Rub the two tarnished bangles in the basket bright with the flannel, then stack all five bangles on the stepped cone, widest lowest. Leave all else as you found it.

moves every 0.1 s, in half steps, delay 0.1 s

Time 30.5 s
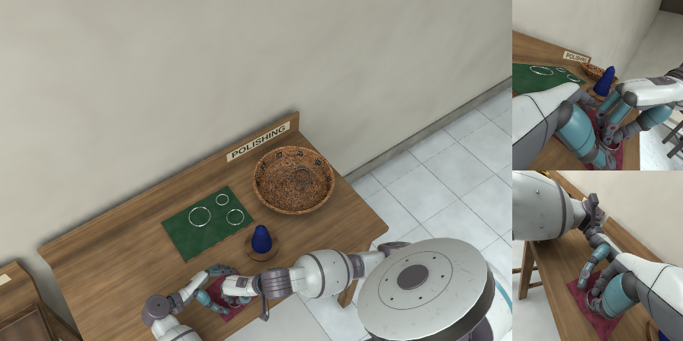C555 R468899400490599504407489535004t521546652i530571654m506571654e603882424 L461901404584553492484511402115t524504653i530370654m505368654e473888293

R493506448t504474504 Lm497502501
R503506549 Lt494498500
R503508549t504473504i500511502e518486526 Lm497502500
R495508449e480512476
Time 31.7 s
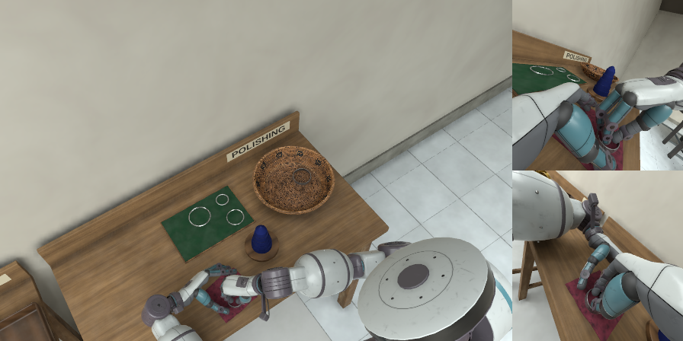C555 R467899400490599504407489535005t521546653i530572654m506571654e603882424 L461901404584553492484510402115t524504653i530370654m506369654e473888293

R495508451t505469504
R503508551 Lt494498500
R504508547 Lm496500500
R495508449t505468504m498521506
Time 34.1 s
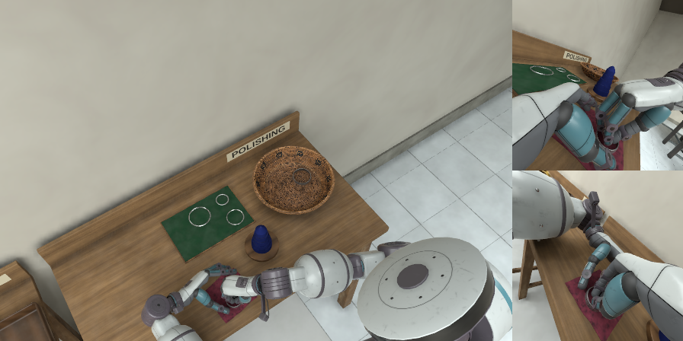C555 R467900400490599505407489535000t522551651i530567653m506568653e603882424 L461901404584553492484511402114t524503654i530370654m505368654e473888293

R495502451m500503501e483514477
R502502552i500504501e521484529
R505502574t500494501i500504501m500503501
R501504504i500504501 Lt493502499
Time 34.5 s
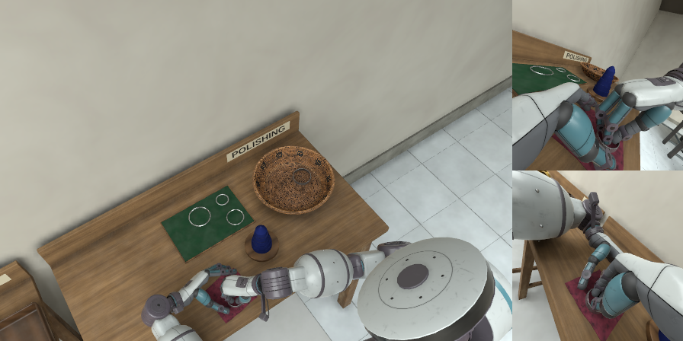C555 R467900400490599505407489535002t522547653i530569654m506570654e603882424 L461901404584553492484511402114t525503654i530370654m505368654e473888293

R497504458t500494501i501504501
R496504468
Rt500493502m499503502
Rt500492502m499504502
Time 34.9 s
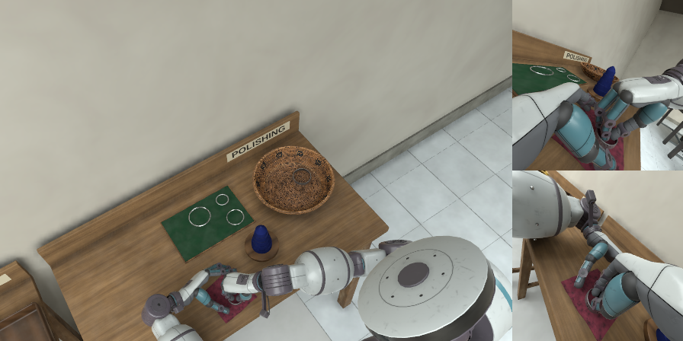C555 R468900399490599504407489535003t521547652i530570654m506570654e602882423 L461901404584553492484510402115t524504653i530370654m506369655e473888293

Ri500505502
R502506523t500492502 Lm496502501
R504506555
R500506516t500491502m500505502
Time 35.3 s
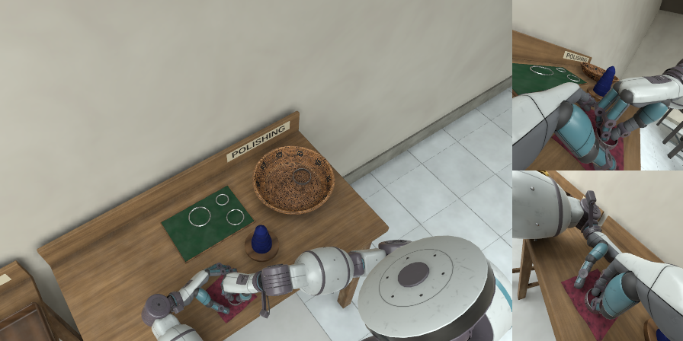C555 R468899400490599504407489535004t521547653i530571655m506570654e603882424 L461901404584553492485510402115t524505653i530370654m506369655e473888293

R491508425m500506502 Lm496502500
R492506436t500490503e479518471
R503508542e518486526
R505508557t500489503m499506503
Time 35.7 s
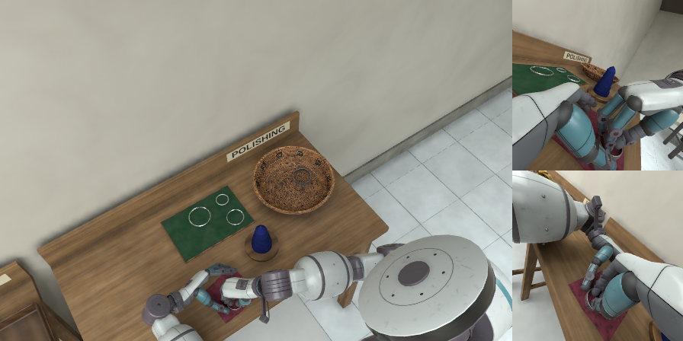C555 R467899395490599504407489535004t521547653i530571655m506570654e601884421 L461901404584553492485511402115t524505653i530370654m506369654e473888293

R496508460
R494508445t501488502m499507503 Lt494500499m496502501
R502508540
R504508555e521484529
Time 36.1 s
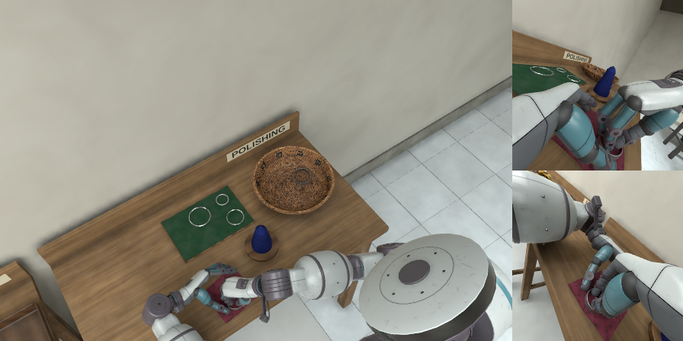C555 R467899395490599504407489535004t520546653i529571655m506570654e601884421 L461901404584553493485511402116t524506653i530370654m506370654e473888293

R496508462t502487502i501505501e484510481 Lt494501500
R495508449i501505500m499508503
R503508542 Lm496500500
R504508553t502487502m499509503
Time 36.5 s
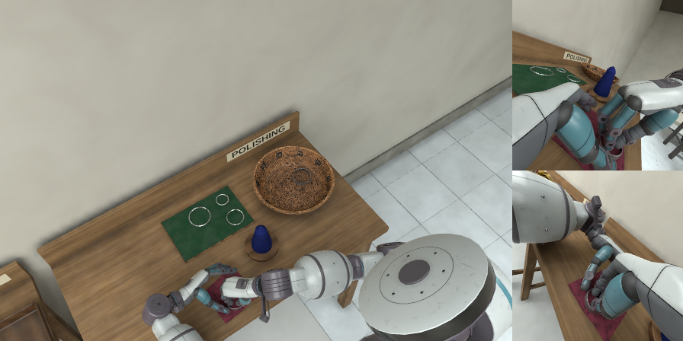C555 R467899395490599504407489535004t521546653i530571654m506570654e601883422 L461901404584553493485511402115t524506653i530370654m506370655e473888293

R497508458t502486502 Lt494502499
R494506447t502486503i501505502e482514474
R501508542e518484526
R502508554m499510504
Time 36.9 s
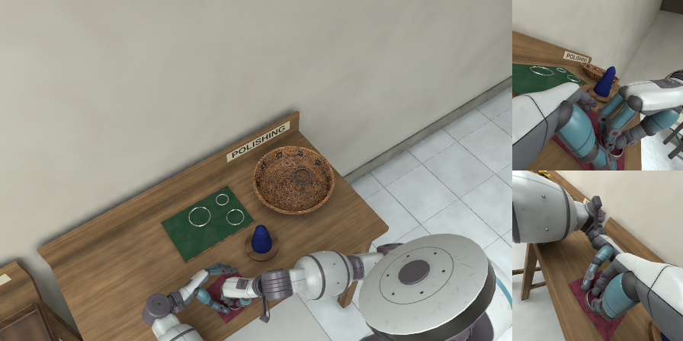C555 R467899396490599504407489535005t521546652i530571654m506570654e603882424 L461901404584553492485511402114t524504653i530370654m505369654e473888293

R496508460t502485503i501505502 Lm497503501
R496508447 Lm497502501
R503508542m499511504
R504508553t502484504i501505502
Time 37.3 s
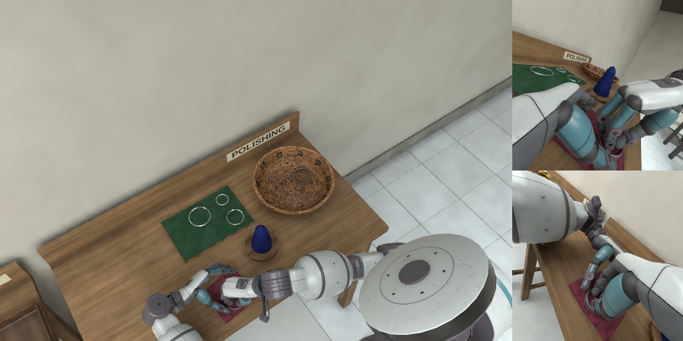C555 R467899395490599504407489535005t521546652i530571654m506570654e601883421 L461901404584553493485511402115t524505653i530370654m506370655e474888293

R496508460e485512479
R496508447e481514478
R503508542t503483503m498511504e518488524
R504508553i500506502e520486524
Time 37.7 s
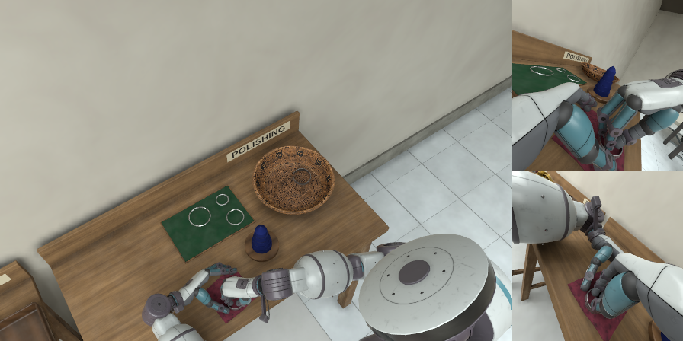C555 R467899396490599504407489535005t521546653i530571655m506571654e603882424 L461901404584553492485511402115t525504653i530370654m506369655e473888293

R496508460m498512504e484514475
R494508447t502482503i500507502e483516473
R501508542e519488522
R504508553t502481503i501507501 Lm496501500
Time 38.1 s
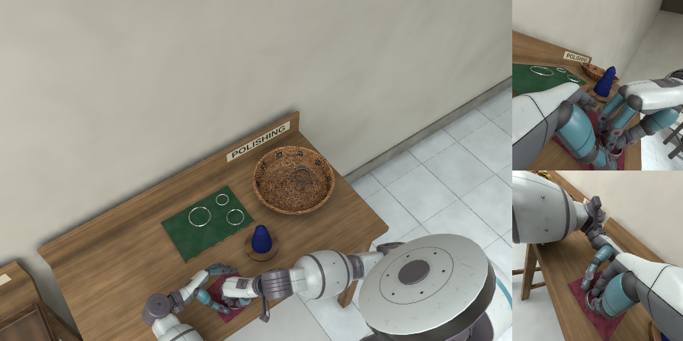C555 R467899396490599504407489535005t521546653i530571655m506571654e602882424 L461901404584553492485511402114t524504653i530370654m506369655e473888293

R496508460
R494508447t502480503m499512504
R503508542i501508502
R504508553 Lm496500501
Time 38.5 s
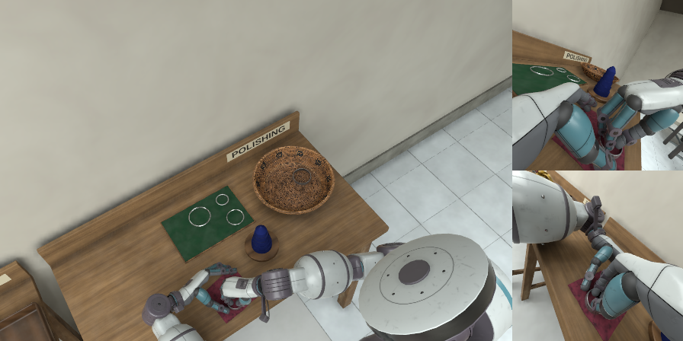C555 R467899395490599504407489535005t521546653i530571654m506571654e601884421 L461901404584553493485511402115t524505653i530370654m506370654e473888293

R496508460e485512479
R494508447t503480504e481514478
R503508542t503479504m499513505e518486524
R504508555i501509502
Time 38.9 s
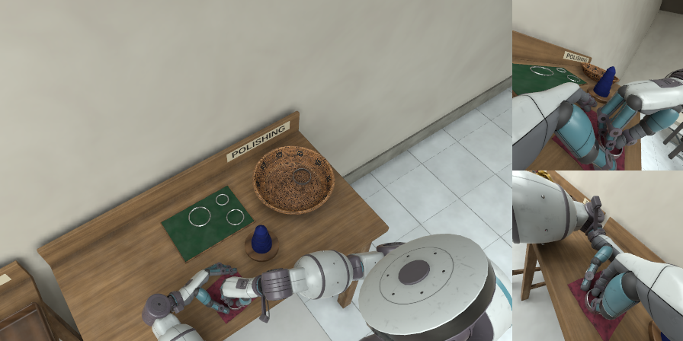C555 R467899396490599504407489535005t521546653i530571654m506571654e602882424 L461901404584553493485511402114t524504653i530370654m506369655e473888293

R496508460
R494508447
R503508542t503478503 Lt494499500m496500500
R504510555m498514504
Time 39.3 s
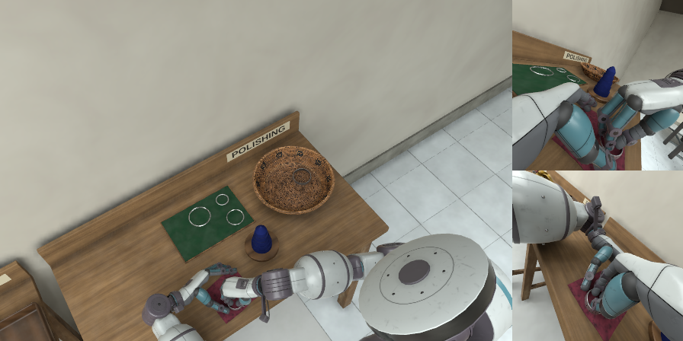C555 R467899396490599504407489535005t521546653i530571654m506571654e603882424 L461901404584553492485511402115t524504653i530370654m506369655e473888293

R496510460e485512479 Lt493502499m497503500
R494508447i501509503e481514478
R503508542e518488524 Lm496500500
R507508574t502477504m498515505e530480535 Lt493499500
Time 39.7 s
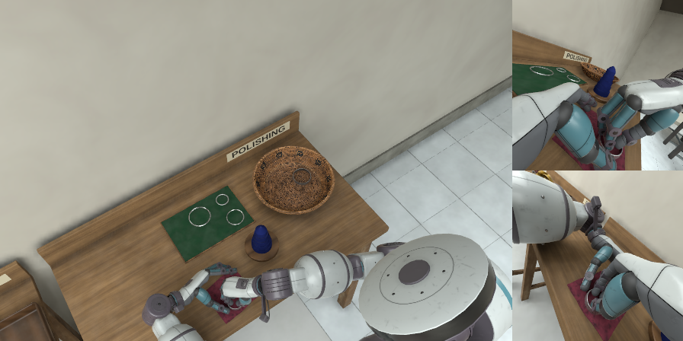C555 R467899395490599504407489535005t522545653i530571654m506571654e601883422 L461901404584553493485510402116t524506653i530370654m506370654e473888293

R503510513e506498502
R496510462
R494508467
Rt503476504
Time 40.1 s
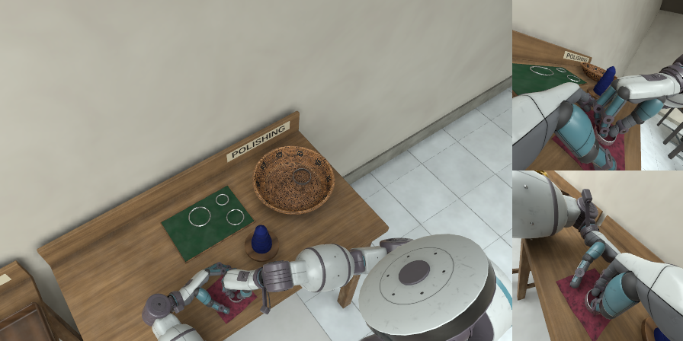C555 R468899400490599503407489536005t521545653i530571655m506571654e603882424 L461901404584553493485510402115t524506653i530370654m506371654e474888293

Rm498516505
Ri501510503
R501508519t503476503
R505508551i501510502 Lt493500499m497501501
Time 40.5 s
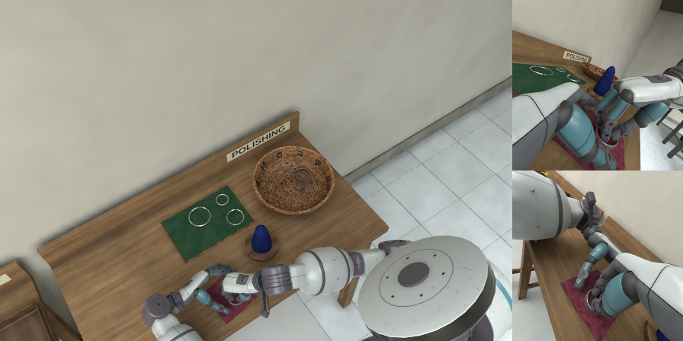C555 R468899399490599503407489535005t521545653i530571655m506571654e603882424 L461901404584553492485510402115t524505653i530370654m506370654e473888293

R502508523
R493508434t503475503i501511502m498517505 Lt494501499
R492508431 Lt494499500
R501508533e513488520 Lt494499500
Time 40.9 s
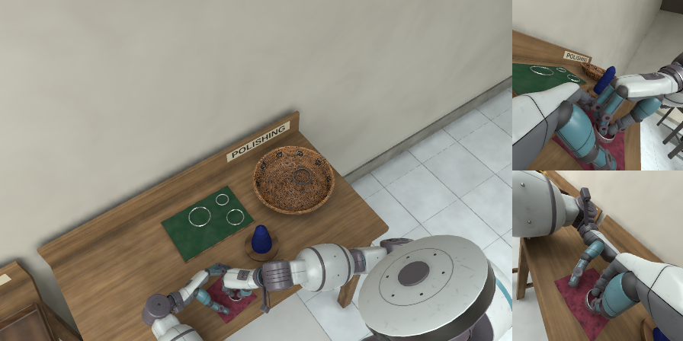C555 R468899399490599503407489536005t521545653i530571654m506571654e602883423 L461901404584553493485510402116t524506653i530370654m506371654e473888293

R504508561 Lt494500500
R498508470t503474503
R493508440m498517505 Lt494501499
R502508532 Lt493499499
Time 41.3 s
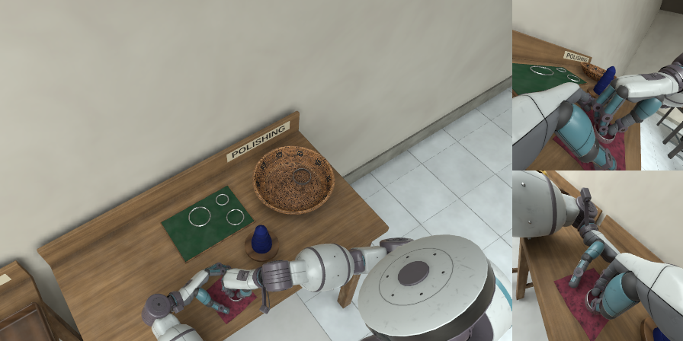C555 R468899399490599503407489536005t521546653i530571654m506571654e602882423 L461901405584553492485510402116t524507653i530370654m506372655e473888293

R505508559i502511503m498518505
R498508470t503474504e487508486 Lt494502499
R493508442 Lm496502501
R502508532 Lt494498500
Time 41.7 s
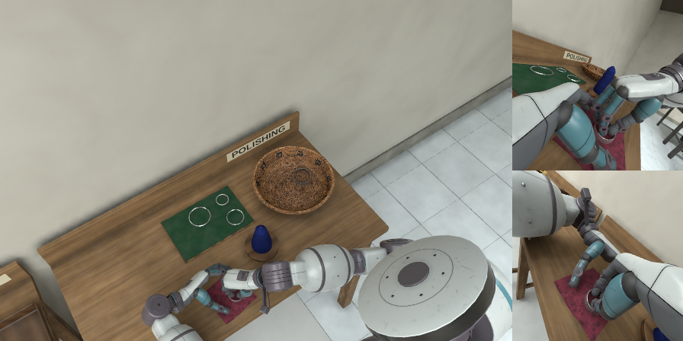C555 R468899399490599503407489536005t521545652i530571655m506571654e602882423 L461901405584553492485510402116t524507652i530370654m506371655e473888293

R505508557
R498508470m497518506
R493508442 Lm496502500
R502508532m497519506e513488520
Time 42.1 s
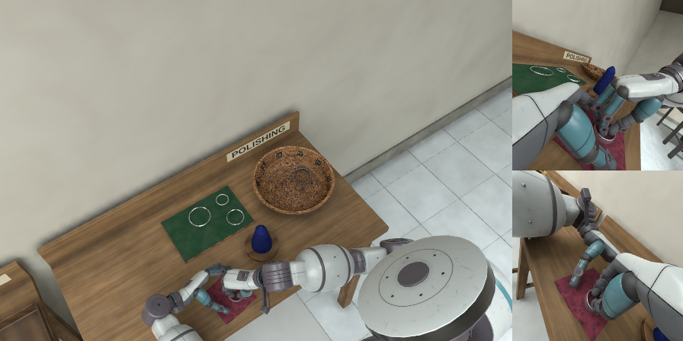C555 R468899399490599503407489536005t521545652i530571655m506571654e602883423 L461901405584553493485511402115t524506653i530370654m506371655e473888293

R505508559t504474505i501512503
R498508470
R493508442
R500508531t504473504
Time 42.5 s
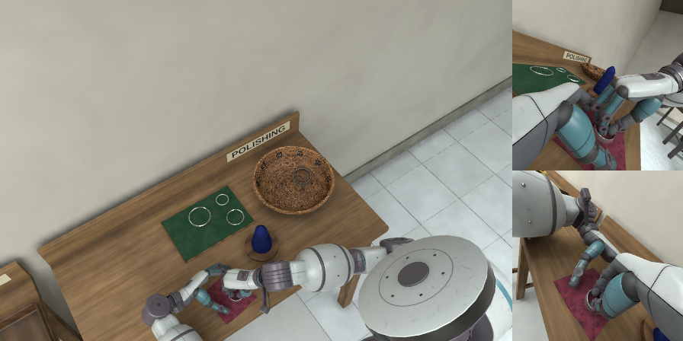C555 R468899399490599503407489536005t521546653i530572655m506571654e602882423 L461901405584553493485510402115t524506653i530370654m506371654e473888293

R503508559t504472503 Lm496500500
R498508470i502511502e488508484
R495508443
R502508532
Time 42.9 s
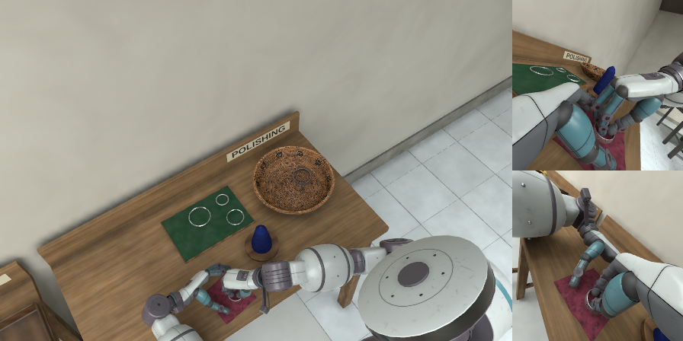C555 R468899399490599503407489536005t521546653i530572655m506572654e602882423 L461901405584553493485510402115t524506653i530370654m506371654e473888293

R505508559t504472504
R498508470 Lm497502501
R493508442t504471504
R502508532e513490520
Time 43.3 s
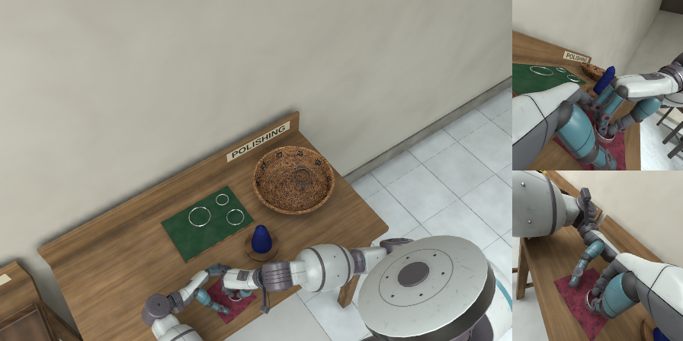C555 R468899399490599503407489536005t521546653i530572654m506571654e602883423 L461901405584553492485510402115t524506653i530370654m506371654e473888293

R505508559
R498508470m497519506
R493508442i502511503
R502508532t503471503 Lm496500500
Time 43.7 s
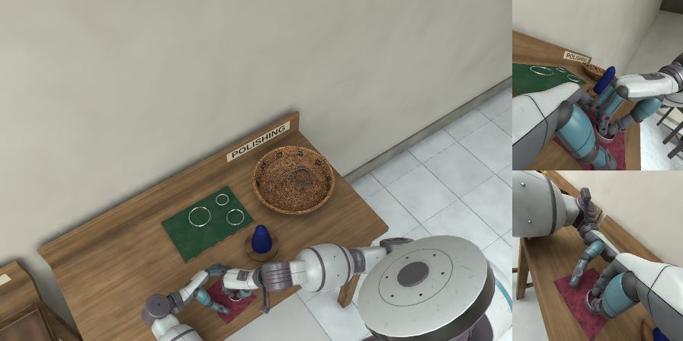C555 R468899399490599503407489536005t521546653i530572654m506571654e602882423 L461901405584553493485510402116t524506653i530370654m506371655e473888293

R503508557
R498508470m497520506e488508484
R495508443
R502508532t503471504
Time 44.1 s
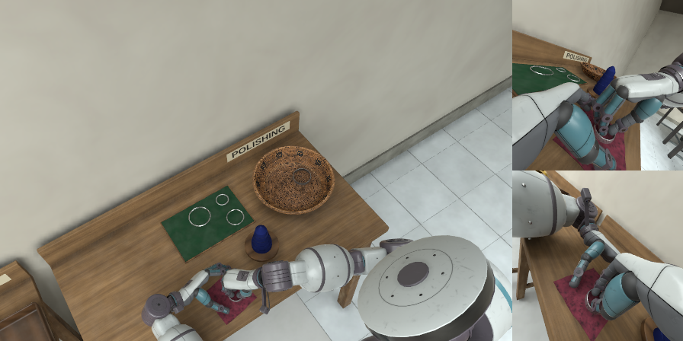C555 R468899399490599503407489536006t521545652i530571654m506571654e602883423 L461901405584553492485510402116t524506653i530370654m506371654e473888293

R503508557
R498508470
R495508443
R502508532e513488520
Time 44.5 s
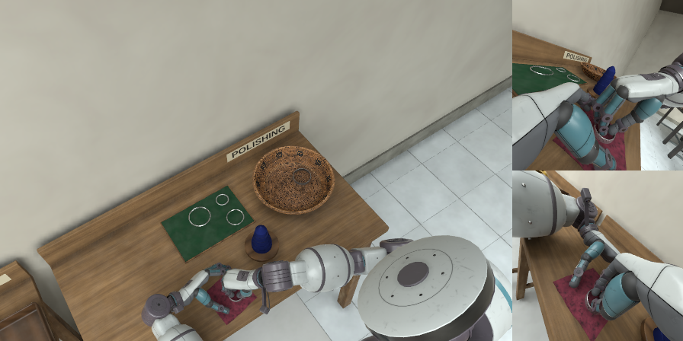C555 R468899399490599503407489536006t521545652i530571654m506571654e602883423 L461901405584553492485510402116t524506653i530370654m506371654e473888293

R503508559i502512503
R498508470
R495508443
R502508532
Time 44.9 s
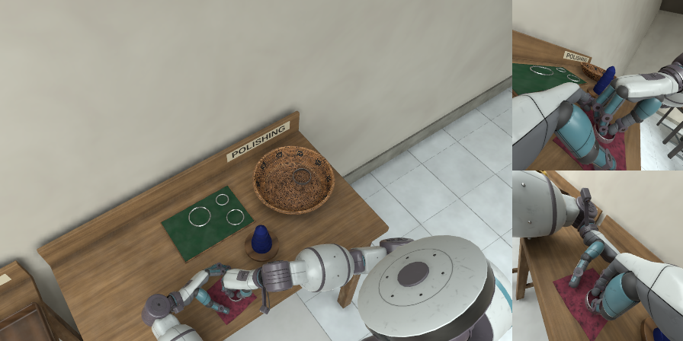C555 R468899399490599503407489536006t521545652i530571654m506571654e602882423 L461901405584553493485510402116t524506653i530370654m506371654e473888293

R506508576m497521506
R503508521e506494510
R497508466t503472505e487508486
R495506465
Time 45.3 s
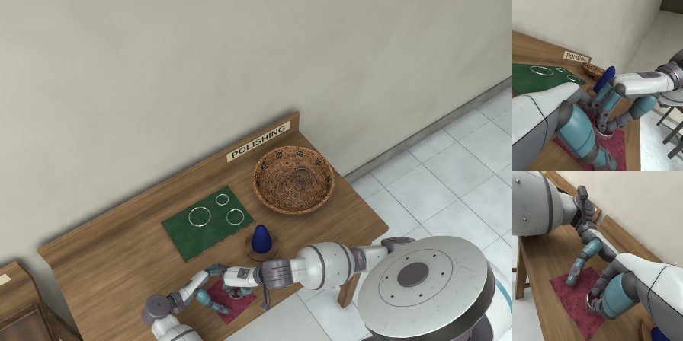C555 R468899403490599503407489536006t521545652i530571654m506571654e604881425 L461901404584553493485510402115t524506653i530370654m506371654e473888293

Rt503473505
Rt503473504i502512504
Rt503472503
Ri502512503
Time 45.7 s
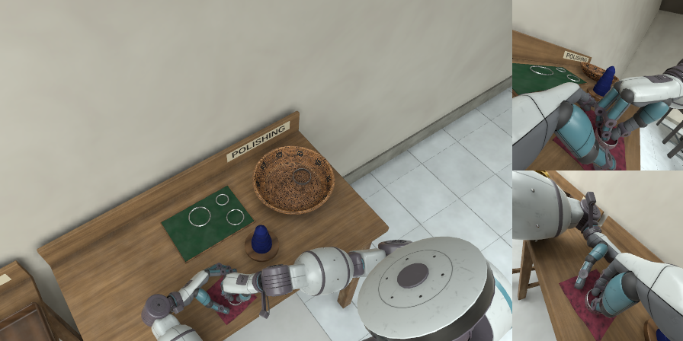C555 R468899399490599504407489535005t521546654i530572655m506572655e602882424 L461901404584553492484510402115t524505653i530370654m506369654e473888293

R498502501 Lt493500500
R498500501
hold
R499504502t502471503 Lt493500499
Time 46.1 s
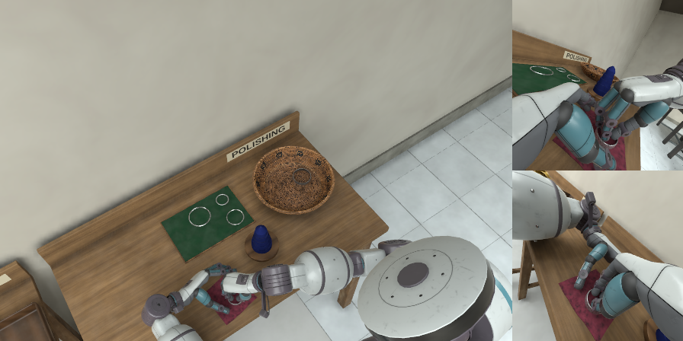C555 R468899399490599504407489535005t521546653i530572655m506572655e602882424 L461901404584553492484510402115t524505653i530370654m506370654e473888293

R500506500
R501508513i502512502
R505508545
R502508538
